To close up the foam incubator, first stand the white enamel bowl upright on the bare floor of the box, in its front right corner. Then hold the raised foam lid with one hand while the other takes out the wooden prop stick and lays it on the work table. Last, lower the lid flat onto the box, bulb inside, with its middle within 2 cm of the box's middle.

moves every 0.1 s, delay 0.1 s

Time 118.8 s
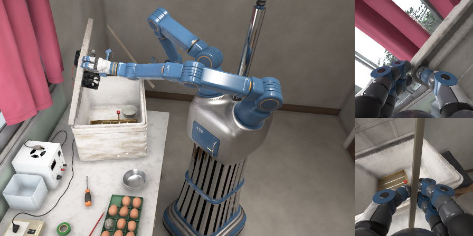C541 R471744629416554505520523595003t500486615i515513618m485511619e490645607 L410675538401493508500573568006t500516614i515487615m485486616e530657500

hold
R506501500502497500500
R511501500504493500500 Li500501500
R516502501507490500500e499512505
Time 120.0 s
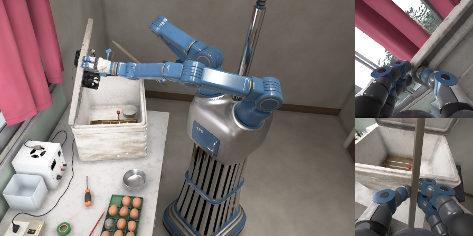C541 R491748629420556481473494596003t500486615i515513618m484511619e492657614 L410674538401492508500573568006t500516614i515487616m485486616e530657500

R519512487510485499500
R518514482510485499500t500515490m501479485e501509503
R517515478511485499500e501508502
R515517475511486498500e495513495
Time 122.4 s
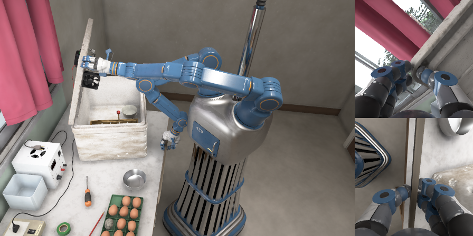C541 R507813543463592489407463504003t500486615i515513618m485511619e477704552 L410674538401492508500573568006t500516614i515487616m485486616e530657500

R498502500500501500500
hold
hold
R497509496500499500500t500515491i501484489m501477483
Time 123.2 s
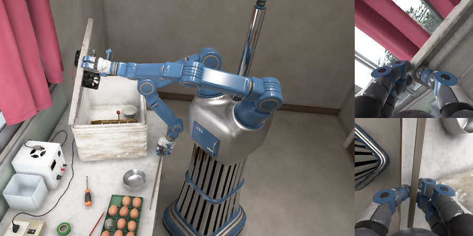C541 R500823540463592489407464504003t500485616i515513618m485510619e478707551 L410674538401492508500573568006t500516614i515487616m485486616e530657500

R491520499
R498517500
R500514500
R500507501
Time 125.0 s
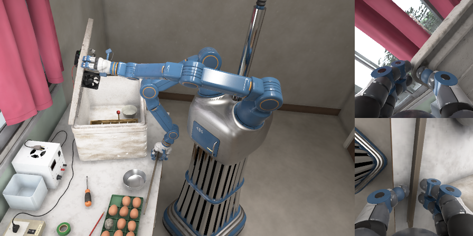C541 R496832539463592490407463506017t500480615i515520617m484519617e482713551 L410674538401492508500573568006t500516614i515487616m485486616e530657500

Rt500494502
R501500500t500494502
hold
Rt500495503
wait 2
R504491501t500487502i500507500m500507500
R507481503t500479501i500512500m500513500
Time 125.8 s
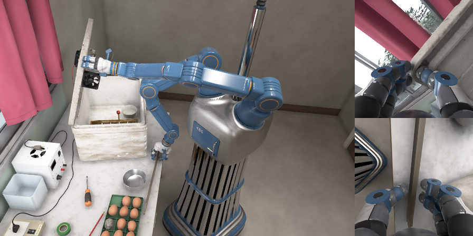C541 R496832539463592490407463506020t500478615i515520617m484520618e481713551 L410674538401492508500573568006t500516614i515487616m485486616e530657500

R510473509497499501500t500484500i500515500m500516500
R513469519495499503500t500492499
R515471533491498505500t500499499
R516474543488497506500
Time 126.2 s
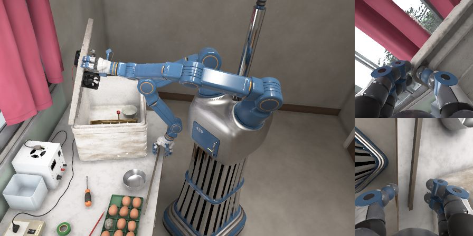C541 R500821543462591486408462506049t500460617i515532618m484532618e478707555 L410674538401492508500573568006t500516614i515487616m485486616e530657500

R517476548486497506500
R518476549486497506500
R517475549486497507500
R515473548486497507500
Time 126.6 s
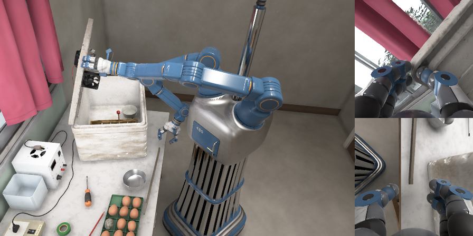C541 R507810563455583468411455510052t500461616i515536618m484536618e480708576 L410674538401492508500573568006t500516614i515487616m485486616e530657500

R510469546488497506500
R504464543490498505500
R496460538492498504500e502479525
R490457533494498504500e496472516
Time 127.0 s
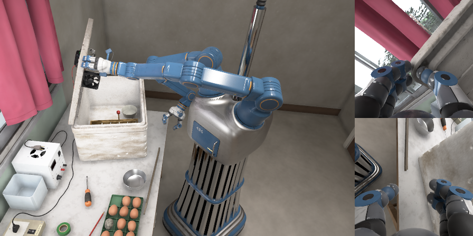C541 R512797582449572453415450515052t500461616i515536618m484537618e485705594 L410674538401492508500573568006t500516614i515487616m485486616e530657500

R483455527496499503500e492465509
R478453522498500502500e489457503
R474453517501500502500e487453495
R471453512502500501500e486449487
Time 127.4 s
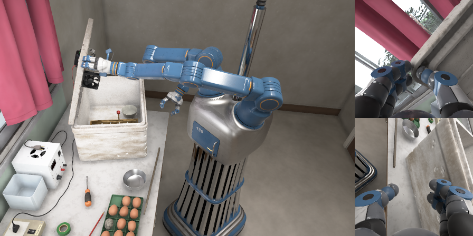C541 R506778594447567448417447516052t500461616i515536618m484537618e482690598 L410674538401492508500573568006t500516614i515487616m485486616e530657500

R469454508503500500500
R467455506504501500500
R467455505504501500500
R467455504504501499500e500444471
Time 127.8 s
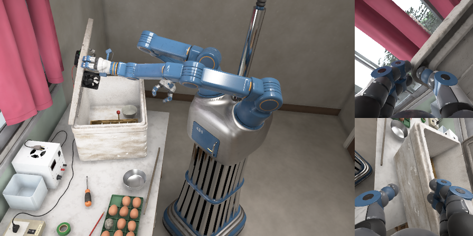C541 R492758599447570452417446514052t500461616i515536618m484537618e477666591 L410674538401492508500573568006t500516614i515487616m485486616e530657500

R466456504505501499500e504446468
R466456503505501500500e509448468
R466456503505501500500e514450470
R467456504505501499500e518453471
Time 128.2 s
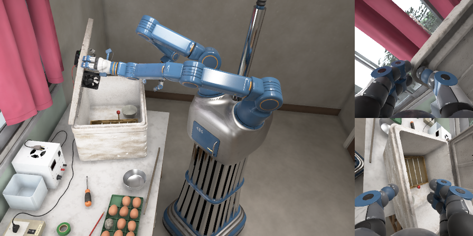C541 R478738600447574458416446512052t500461616i515536618m484537618e478642578 L410674538401492508500573568006t500516614i515487616m485486616e530657500

R467455504505501499500e520458472
R467456504505501500500e521464474
R466456504505501500500e521470476
R466456504505501499500e519476477 Li499502499
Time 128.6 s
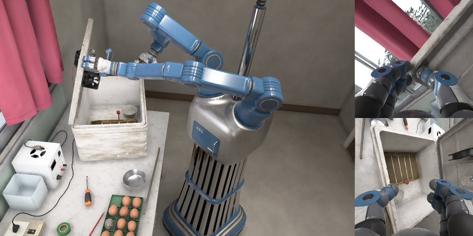C541 R463719602447577464416447509052t500461616i515536618m484537618e486624566 L410674538401492508500573568006t500516614i515487616m485486616e530657500

R466455503505501499500e516482478
R467456503505501500500e512488480
R467456503505501500500e509492483
R466456504505501500500e506496487
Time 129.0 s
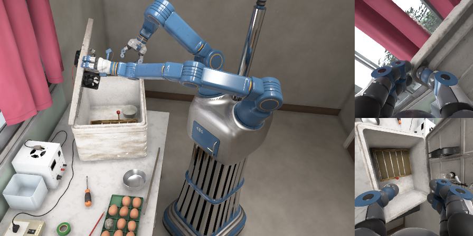C541 R448699604448581471415448507052t500461616i515536618m484537618e493615556 L410674538401492508500573568006t500516614i515487616m485486616e530657500

R466456504505501500500e503499490
R467456504505501500500e500501493
R466457502505501499500
R465459502505500499500 Li500502499
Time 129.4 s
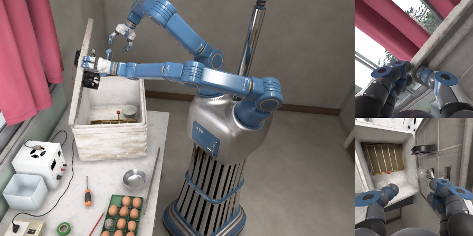C541 R433680606449583478415448504052t500461616i515536618m484537618e495615551 L410674538401492508500573568006t500516614i515487616m485486616e530657500

R462464500506499499500
R460471496507499499500
R458482491508497498500
R459492487509495497500
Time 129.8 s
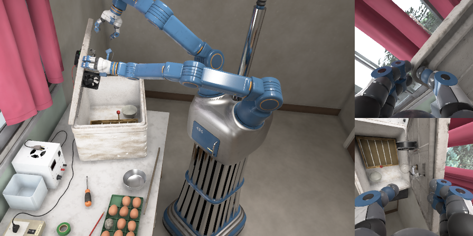C541 R417664606451586486413451499052t500461616i515536618m484537618e491618552 L410674538401492508500573568006t500516614i515487616m485486616e530657500

R467499488508496498500
R477501491505497499500
R489500496
R497499500
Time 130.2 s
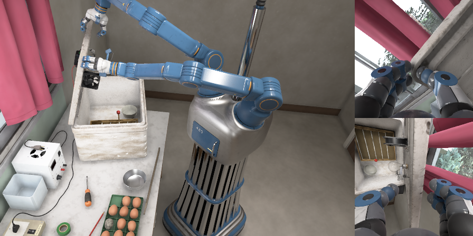C541 R402662601456590493411456488052t500461616i515536618m484537618e484627556 L410675538401492508500573568006t500516614i515487616m485486616e530657500

hold
R501499500
hold
R501499500501500500500
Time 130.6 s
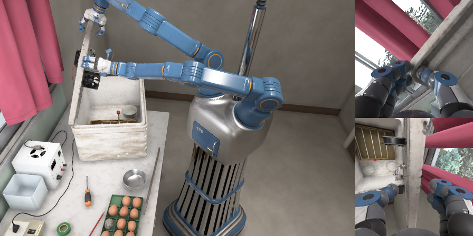C541 R401662601456589493411455488052t500461616i515536618m484537618e484627556 L410674538401492508500573568006t500516614i515487616m485486616e530657500

R498503500
R493511499
R490517499
R489518499
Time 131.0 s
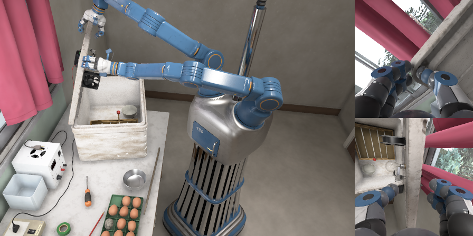C541 R400664600456590493411455487052t500461616i515536618m484537618e483629556 L410674538401492508500573568006t500516614i515487616m485486616e530657500

R491517499
R493515499
R496510499
R499504500
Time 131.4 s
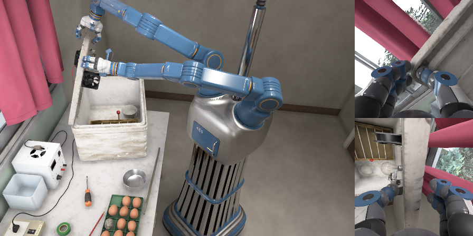C541 R395672600456590493411456487052t500461616i515536618m484537618e480633557 L410674538401492508500573568006t500516614i515487616m485486616e530657500

hold
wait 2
Rt500503500i500497500m500496500
Rt500505500i500495500m500494500
Rt500505500
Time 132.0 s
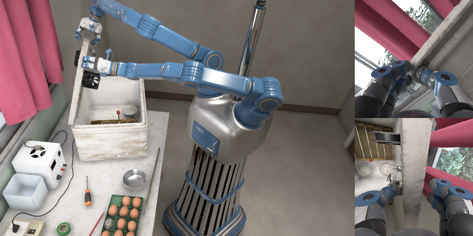C541 R395673600456590493411455487050t500462616i515535618m484535618e480634557 L410674538401492508500573568006t500516614i515487616m485486616e530657500

Rt500505500i500495500m500494500
Rt500505500i500494500m500494500
Rt500505500m500494500
Rt500505500i500494500m500494500
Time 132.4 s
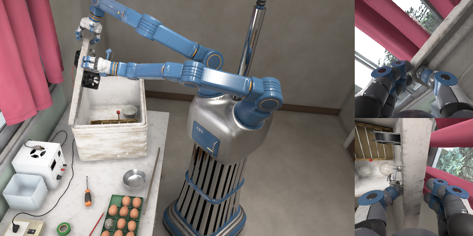C541 R395673600456590493411455487039t500468616i515530618m484529618e480634557 L410674538401492508500573568006t500516614i515487616m485486616e530657500

Rt500505500i500494500m500494500
Rt500502500i500494500m500494500
Rt500499500i500494500m500494500
Rt500499500i500494500m500494500
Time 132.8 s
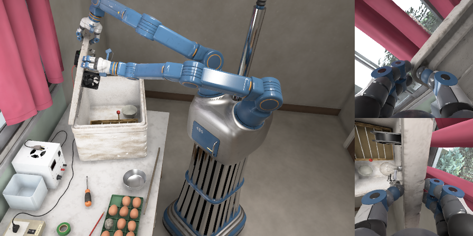C541 R395673600456590493411456487029t500471616i515524618m484523618e480634557 L410674538401492508500573568006t500516614i515487616m485486616e530657500

Ri500494499m500493499
Ri500494499m500493499 Lt500497499
Rm500499499
Rt500509497i500495498m500494497
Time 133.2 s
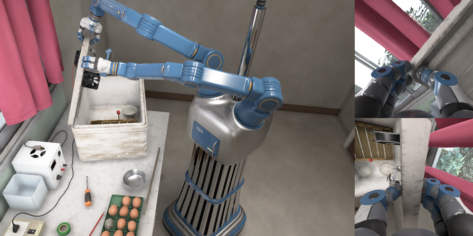C541 R395673600456590493411455487026t500469617i515519618m484518618e480634557 L410674538401492508500573568006t500516615i515487616m485486616e530657500

Rt500516493i500490495m501490494
Rt500521489i501486491m501485491 Lt500496498i500503498
Rt500518490
Rt500515492i500486491m500485491 Lm500502500
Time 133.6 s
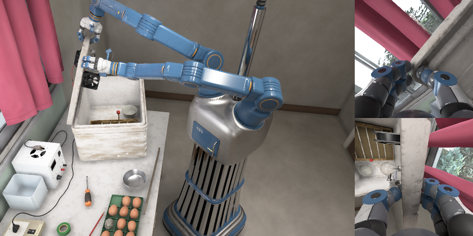C541 R395673600457590493411456487019t500475614i515517617m485517617e480634557 L410674538401492508500573568006t500516615i515488615m485487616e530657500

Li500502499
hold
R501497500i501487493
Lm500503499
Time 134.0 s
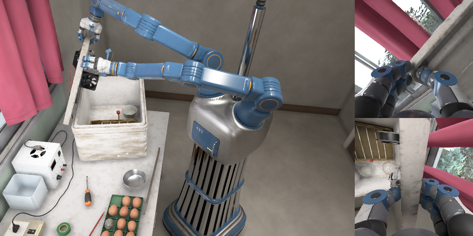C541 R395674600457590493411456488018t500475614i514516616m484516617e480634557 L410674538401492508500573568006t500516615i516488615m485487616e530657500

hold
L504500500t500498499i500501499m500501499
L511500499t500499500i500501500m500499500
L520500498t500501500i500499500
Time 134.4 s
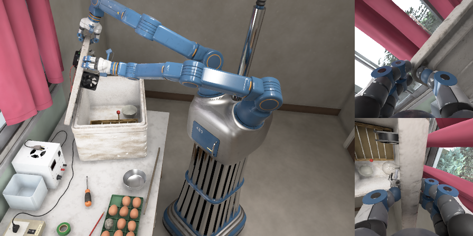C541 R394674600457590493411456488018t500475615i515516617m485516617e480634557 L411675538401493508500573568006t500516615i516488615m485487616e530656499

L527501497t500502500i500498500m500498500
L532502497t500504500i500495501m500496500
L536502494t500504501i500494502m500495501
R502497499 L539503487
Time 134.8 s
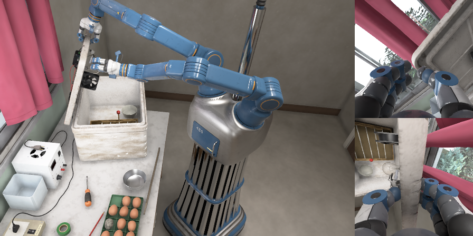C541 R395674600457590494411456487018t500475615i515516617m485516617e480634557 L423676536401492508500573568010t500518615i516486615m485485616e532647491

R504496497 L540505479e512482468
R506496495500500502500 L541506473i500498501
R507498494499500503500 L541506471
R507499493 L540506470
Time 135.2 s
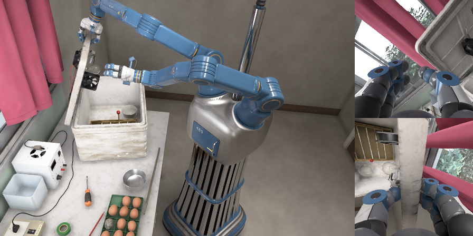C541 R396673598456589493411455487018t500475615i515516617m485516617e481633555 L440678527401492508500573568015t500520616i516482617m485482617e537639478

R507499494500500502500 L540506470
R505499496 L539506471
L537506472
L531505477i500499500
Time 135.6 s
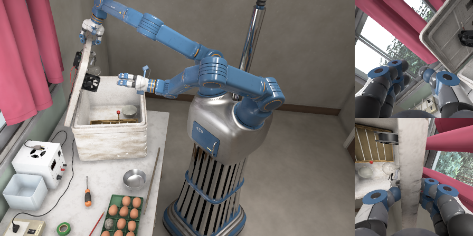C541 R398674596454589493412454487018t500475615i515516617m485516617e482631551 L457681514401493508500573568016t500520616i516482617m485481617e544632466

L522504484
R501498501 L513502490
L506501496
hold
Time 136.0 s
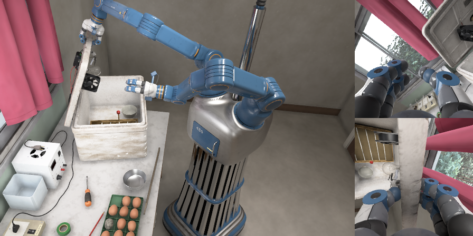C541 R398674596455589493412454487018t500475615i515516617m485516617e482631551 L465682507401492508500573568016t500520616i516481617m485481617e549630459

Rt500516491i500488493m500487493
hold
hold
hold
R501496500
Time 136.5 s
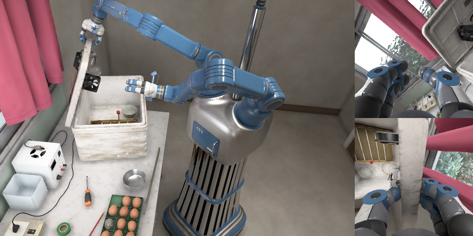C541 R398674596455589493412454487018t500475615i515516617m485516617e482631551 L465682507401492508500573568016t500520616i516481617m485481617e549630459

hold
hold
hold
R504498500
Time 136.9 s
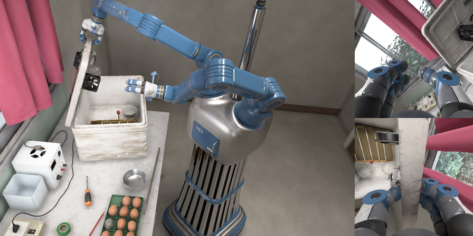C541 R398673596455589493412454487018t500475615i515516617m485516617e483631551 L465682507401492508500573568016t500520616i516481617m485481617e549630459

R506499501
R508499501
R508498502
R507499502
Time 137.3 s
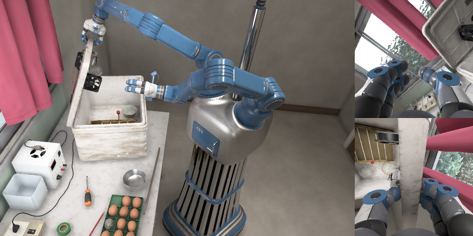C541 R400674596454589493412454487018t500475615i515516617m485516617e483630550 L465682507401492508500573568016t500520616i516481617m485481617e549630459

R506499501500501501500
hold
R502498500500500501500
hold
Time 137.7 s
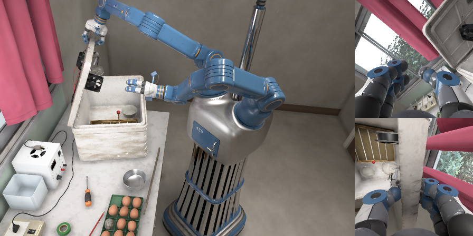C541 R402674596454589494412454488018t500475615i515516617m485516617e484628548 L465682507401492508500573568016t500520616i516481617m485481617e549630459

hold
R509501502500500502500t500515492i499490494m500488493
R517506503t500512495i499493496m500491495
R525509504499500503500t500509496i499495497m500493496e509491488
R531513505499500503500t500508496i500497498m500495497
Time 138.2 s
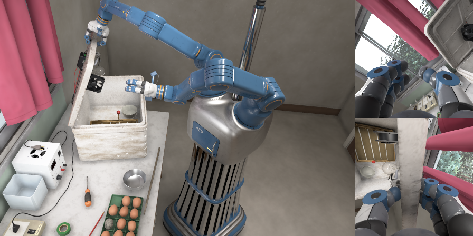C541 R405676597453588494413453488018t500475615i515516617m485516617e486627546 L465682507401492508500573568016t500520616i516481617m485481617e549630459

R536517506499500504500t500506497i500498499m500496498
R540521507499500504500
R541524507499500503500t500505498i499499500m500497499
R540527507499500503500
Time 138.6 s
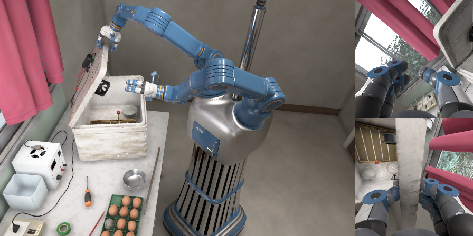C541 R420683599447584493417446488019t500474615i515516617m485516617e492620541 L465682507401492508500573568016t500520616i516481617m485481617e549630459

R538529506499500503500i499500500m500498499e504494503
R537531506499500503500t500506497e500498505
R535533506499500503500t500506497m500498500e497500510
R533534505499500503500i500499500m500498500e493503513
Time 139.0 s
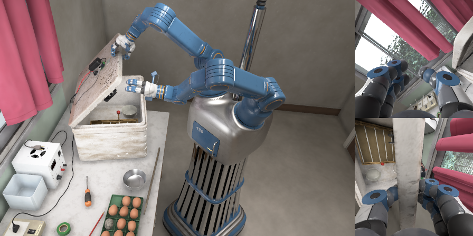C541 R436696602441580492421440489022t500472616i514517617m485517617e494617543 L465682507401492508500573568016t500520616i516481617m485481617e549630459

R531536505499499503500i501500500e487509515
R529537505500499503500e483515517
R527539504500500503500t500507497e480522518
R525541504499500503500e477529520
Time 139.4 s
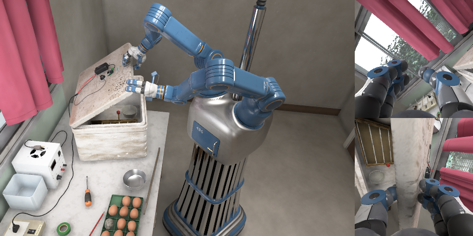C541 R449712603435576491425435489024t500471616i514518617m485517617e489621550 L465682507401492508500573568016t500520616i516481617m485481617e549630459

R523542503499500502500m500498500e476536521
R520543503499500502500e476541520
R518544503499500502500e478545520
R515544502499500502500e481547518
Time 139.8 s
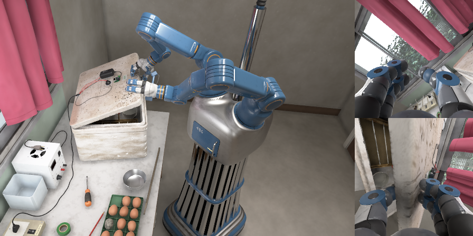C541 R459730605429570490431429490028t500468617i515518617m485518617e479636560 L465682507401492508500573568016t500520616i516481617m485481617e549630459

R512539501499500502500e486543515
R509532501499500502500
R506525501499500500500
R504517500499499499500
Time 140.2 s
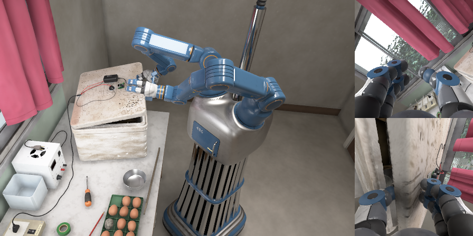C541 R464747606423563490438422491031t500466618i515520617m485520618e473657570 L465682507401492508500573568016t500520616i516481617m485481617e549630459

R503509500
hold
hold
hold
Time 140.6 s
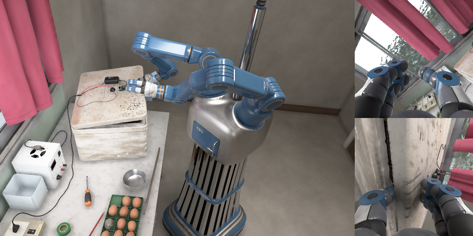C541 R465752606421560489441420491032t500466618i515520618m485520618e472663573 L465682507401492508500573568016t500520616i516481617m485481617e549630459

R500507500t500506498i500498500m500497499
R499513500t500499500i500499500m500499500
R500513500i500501500m500501500 L500500500
R502510500t500500499i500502500m500502500
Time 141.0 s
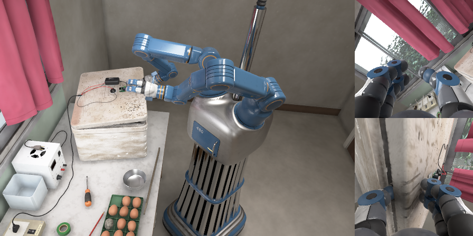C541 R465755606421560489440420491036t500462618i515520618m485521618e472665574 L465682507401492508500573568016t500520616i516481617m485481617e549630459

R503506500t500501499i500503500m500503500
R505504500t500501499i500504500m500503500
R506503501t500499499i500505500m500505500
R506503501i500505500m500504500
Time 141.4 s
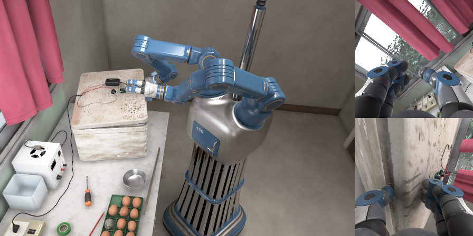C541 R467758606423563488438422491041t500460618i515524618m484524618e472668574 L465682507401492508500573568016t500520616i516481617m485481617e549630459

R505502501t500499499i500503500m500503500
R505502501i500501500m500501500
R505502501
R506503501
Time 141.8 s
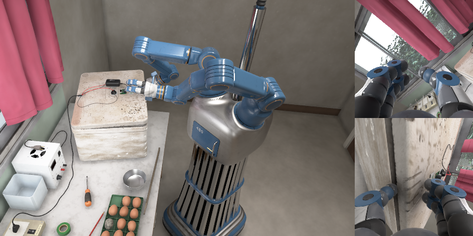C541 R469759606423563489437423491045t500459617i515527618m484527618e472669575 L465682507401492508500573568016t500520616i516481617m485481617e549630459

R505504501t500502500e500510500
R506505501t500503500i500502500m500501500e500509501
R511503505t500506500i500503500m500504500e502510508
R518498513t500507500e503509515
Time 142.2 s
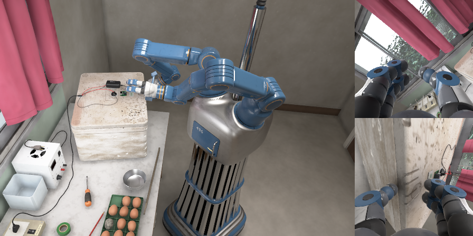C541 R471761607423563488437423491044t500460617i515527618m484527618e472673575 L465682507401492508500573568016t500520616i516481617m485481617e549630459

R516489526t500508499m500502499e504502520
R511481537e507489530
R507478542t500504499e511479537
R506478544e512481534
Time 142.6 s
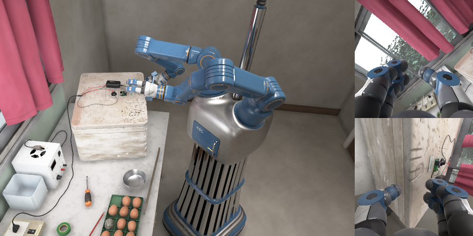C541 R478756619423563489437423491039t500467616i515529618m484529618e474673584 L465682507401492508500573568016t500520616i516481617m485481617e549630459

R506478543e514479532
R506478540e515479530
R505483531e511488520
R504488522e507496512
